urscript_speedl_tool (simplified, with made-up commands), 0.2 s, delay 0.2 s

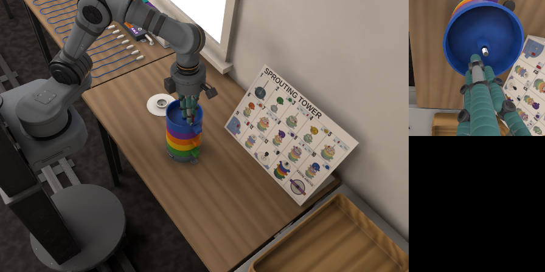R 16 865 725, 6 100 -3, -3 3 100, 18. Base. Camera 1092, 6 80 60, 100 -8 0

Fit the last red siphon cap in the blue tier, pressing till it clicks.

speedl(in_tool([0.000, 0.001, 0.025, 0.00, 0.00, 0.00]), a=5)
rq_move(237)
set_base([0.000, 0.000, 0.00])
